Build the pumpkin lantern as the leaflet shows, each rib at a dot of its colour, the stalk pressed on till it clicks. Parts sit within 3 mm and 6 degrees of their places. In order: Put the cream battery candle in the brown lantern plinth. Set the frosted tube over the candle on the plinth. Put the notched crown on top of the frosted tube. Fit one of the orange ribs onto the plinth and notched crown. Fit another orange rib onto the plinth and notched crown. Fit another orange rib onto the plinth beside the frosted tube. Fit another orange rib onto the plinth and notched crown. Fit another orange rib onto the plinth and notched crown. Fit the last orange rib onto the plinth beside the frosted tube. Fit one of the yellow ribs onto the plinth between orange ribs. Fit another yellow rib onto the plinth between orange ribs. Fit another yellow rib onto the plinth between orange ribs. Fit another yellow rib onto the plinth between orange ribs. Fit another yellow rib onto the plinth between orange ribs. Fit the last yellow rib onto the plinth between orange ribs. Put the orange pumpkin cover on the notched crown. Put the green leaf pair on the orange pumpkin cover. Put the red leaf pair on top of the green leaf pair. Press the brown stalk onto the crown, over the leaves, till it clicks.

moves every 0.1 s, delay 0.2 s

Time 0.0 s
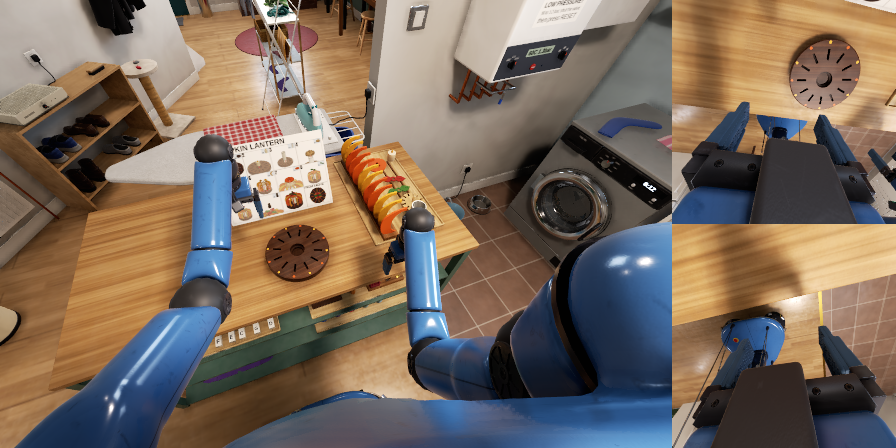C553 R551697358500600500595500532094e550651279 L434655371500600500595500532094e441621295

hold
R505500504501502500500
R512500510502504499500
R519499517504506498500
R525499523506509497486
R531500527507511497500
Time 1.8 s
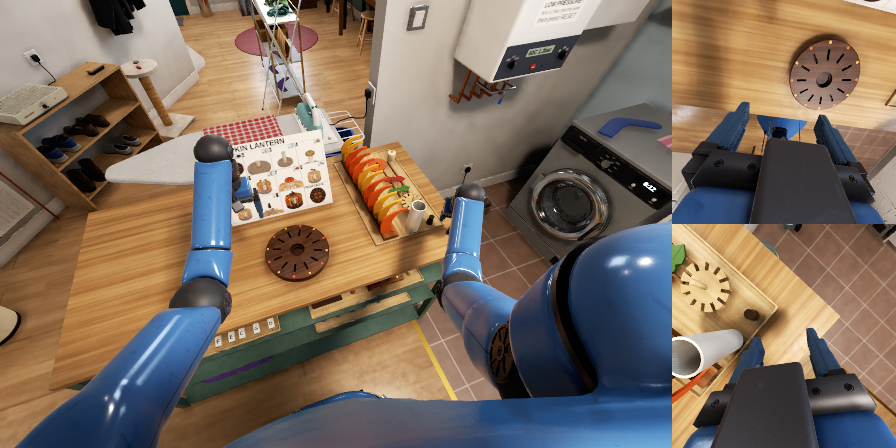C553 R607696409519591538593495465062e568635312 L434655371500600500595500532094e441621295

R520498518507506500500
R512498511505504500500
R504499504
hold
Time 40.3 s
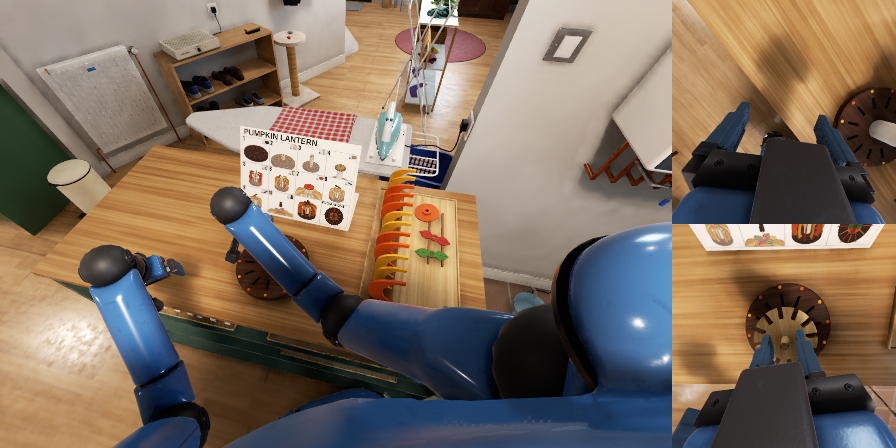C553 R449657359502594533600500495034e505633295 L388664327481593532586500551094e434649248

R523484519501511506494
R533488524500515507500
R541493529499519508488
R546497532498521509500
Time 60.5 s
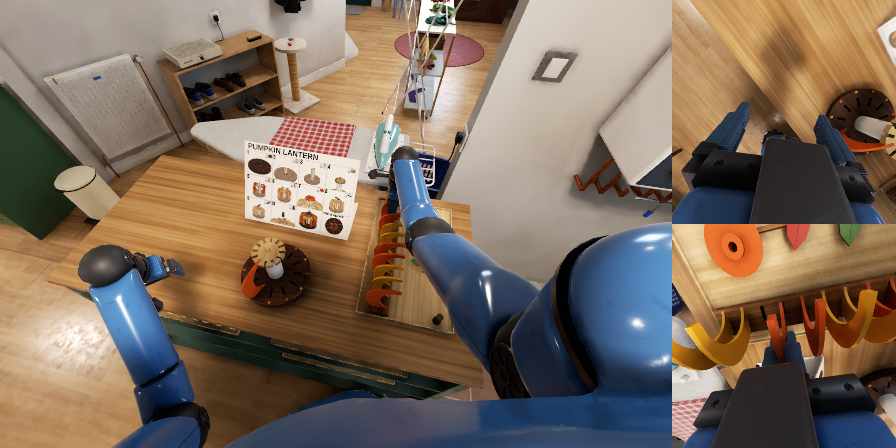C553 R549688410500600500479500402010e549619331 L388664327481593532586500551094e434649248

R479483496503485500500
R469485493504478500500
R461487489504474500500
R455490482504470499500
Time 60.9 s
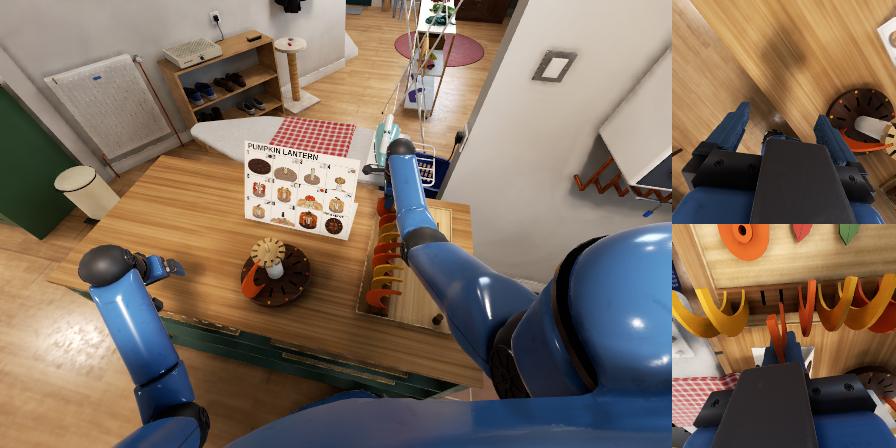C553 R540680408499600505500505400010e545625326 L388664327481593532586500551094e434649248

R452492475503467498500
R450494469502465498500
R449496464501464498500
R450498460499463497500
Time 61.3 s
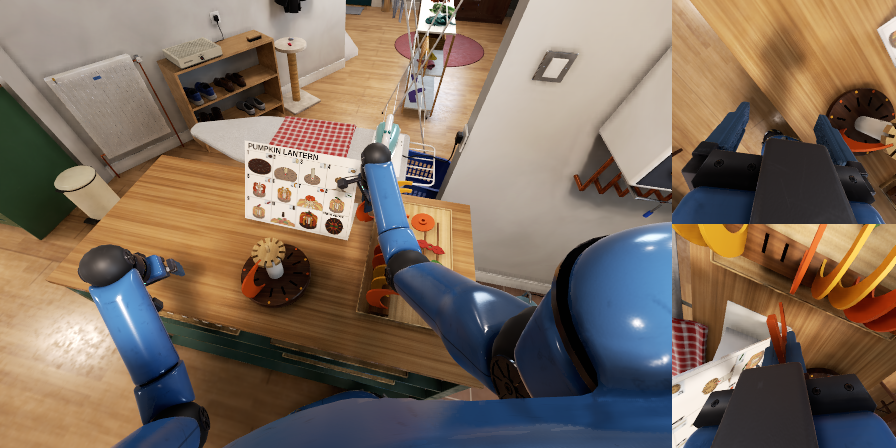C553 R519677398498600510548509413010e537633315 L388664327481593532586500551094e434649248

R450499458498463496500
R451500457498463497500
R452501456498463497500
R453503454498464497500
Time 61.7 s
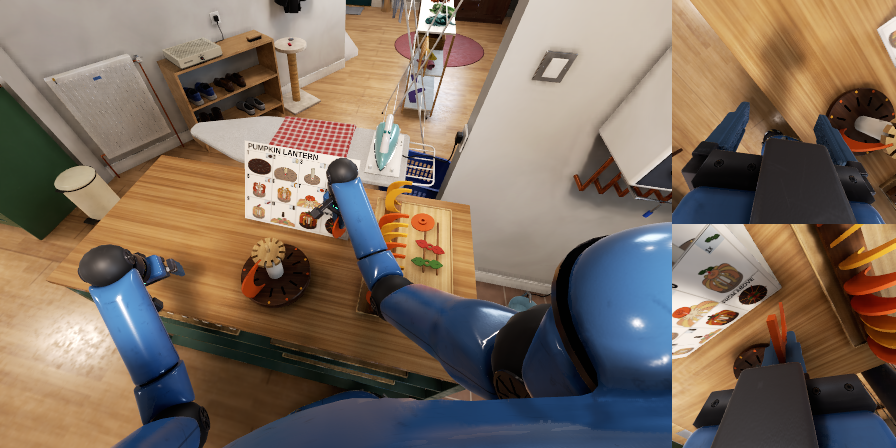C553 R497676379499600508588505453010e530639304 L388664327481593532586500551094e434649248

R454504453497465498500
R455505455497467499500
R458506456497470499500
R462507460497474499500
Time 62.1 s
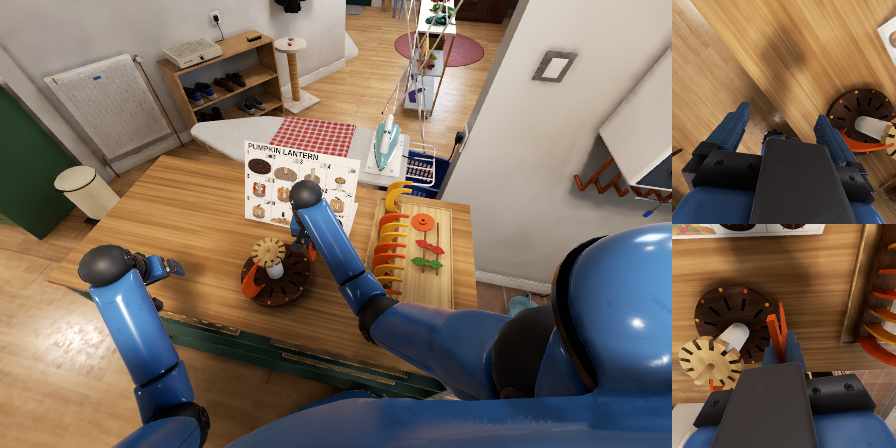C553 R477678358499600504600500505010e524642295 L388664327481593532586500551094e434649248

R466508464498477499500
R472510470498481499500
R479511478498486500500
R489512488499493501500
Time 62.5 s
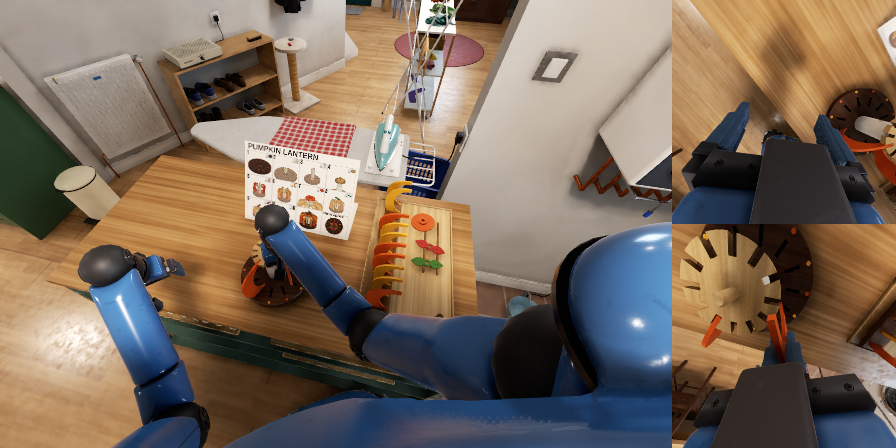C553 R462681342501600501592499540010e519643289 L388664327481593532586500551094e434649248

R498512496
R501510500
R501507500500500500500
R500503500
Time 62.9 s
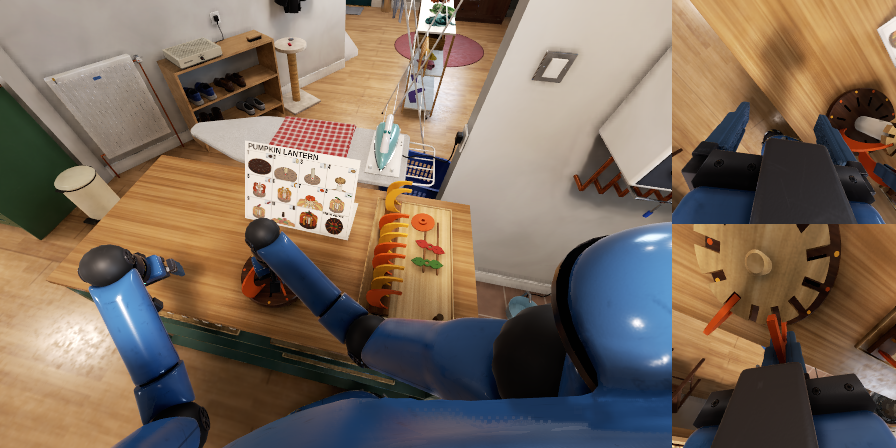C553 R460687338500600500589500546010e519643287 L388664327481593532586500551094e434649248

hold
hold
hold
hold
hold
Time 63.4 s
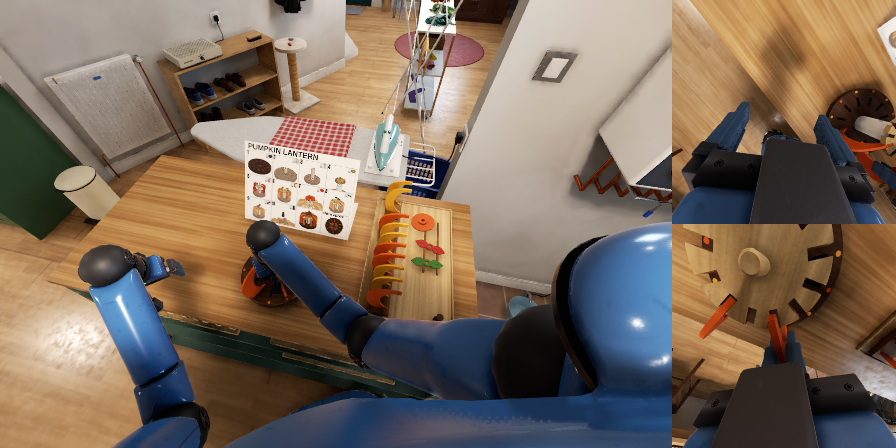C553 R460687339500600500589500546010e519643287 L388664327481593532586500551094e434649248

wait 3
R500502499
R501505499
R501507499
R500507500
R500509500
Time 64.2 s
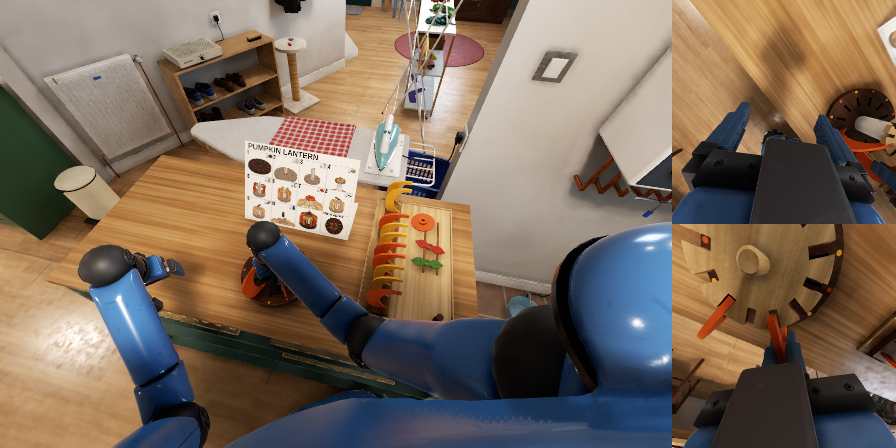C553 R460689338500600500589500546010e519644287 L388664327481593532586500551094e434649248

R500511499
R500508499
hold
hold
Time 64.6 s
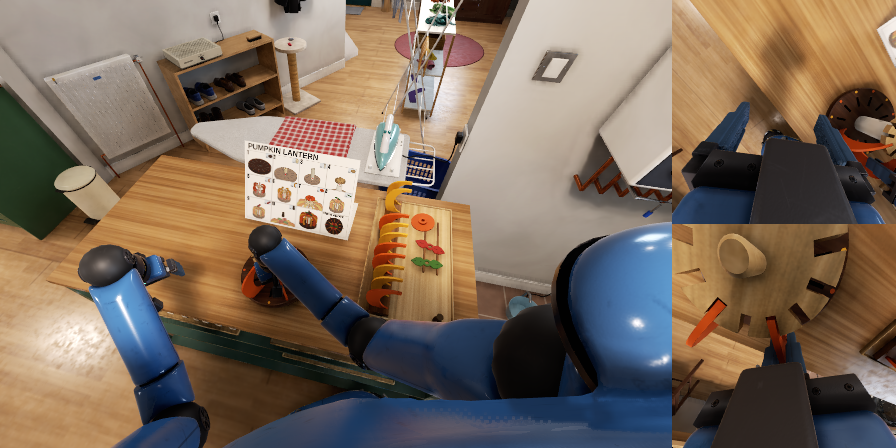C553 R460693338500600500589500546010e520644286 L388664327481593532586500551094e434649248

hold
R501502500500500500512
hold
hold
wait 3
